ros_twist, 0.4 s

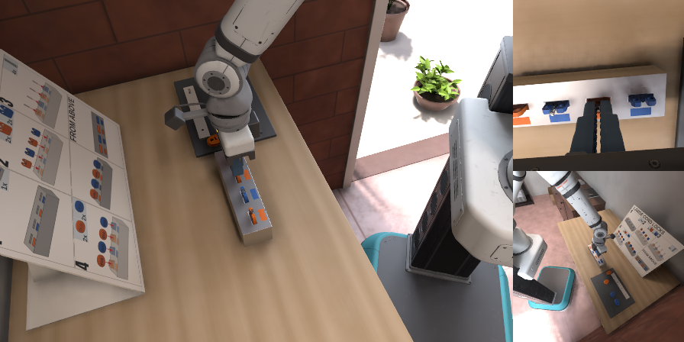R 87 -508 75, 0 0 -100, -84 -54 0, 4. Base. Camera 542 -318 664, -60 -20 -78, -26 97 -5

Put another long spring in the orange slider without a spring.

twist: {linear: {x: 0.000, y: 0.000, z: -0.001}, angular: {x: 0.00, y: 0.00, z: 0.02}}
gripper: {position: 0.014}
cmd_vel: {linear: {x: 0.000, y: 0.000}, angular: {z: 0.000}}
